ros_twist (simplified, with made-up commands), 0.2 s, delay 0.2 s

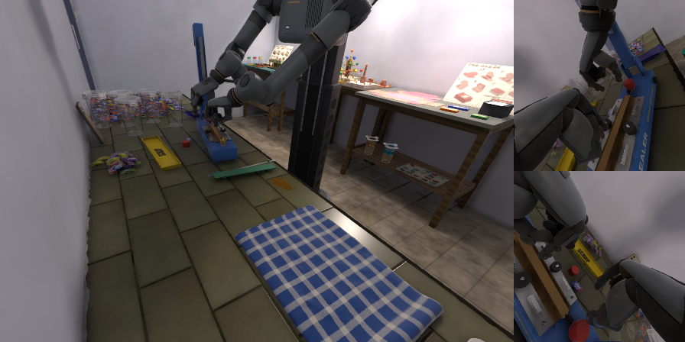R 569 -162 116, 4 -25 -97, 98 -16 8, 25, tips 17 18 124, 26 75 125, 6 44 75, -13 41 67. L 598 -37 98, 9 -26 -96, -31 91 -27, 0, tips 24 -44 81, 23 -47 124, 6 -44 75, -13 -41 67. Base. Camera 1140 639 395, -66 -56 -50, -67 75 4

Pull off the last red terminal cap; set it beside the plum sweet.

right_twist: {linear: {x: -0.031, y: -0.008, z: -0.049}, angular: {x: -0.09, y: 0.00, z: 0.19}}
right_gripper: {position: 0.025}
right_thumb: {thumb_x: 0.000, thumb_y: 0.000, thumb_z: 0.000}
right_index: {index_x: 0.000, index_y: 0.000, index_z: 0.000}
right_middle: {middle_x: 0.000, middle_y: 0.000, middle_z: 0.000}
right_ring: {ring_x: 0.000, ring_y: 0.000, ring_z: 0.000}
left_twist: {linear: {x: 0.000, y: 0.000, z: 0.000}, angular: {x: 0.02, y: 0.00, z: 0.00}}
left_gripper: {position: 0.000}
left_thumb: {thumb_x: 0.000, thumb_y: 0.000, thumb_z: 0.000}
left_index: {index_x: 0.000, index_y: 0.000, index_z: 0.000}
left_middle: {middle_x: 0.000, middle_y: 0.000, middle_z: 0.000}
left_ring: {ring_x: 0.000, ring_y: 0.000, ring_z: 0.000}
cmd_vel: {linear: {x: 0.000, y: 0.000}, angular: {z: 0.00}}
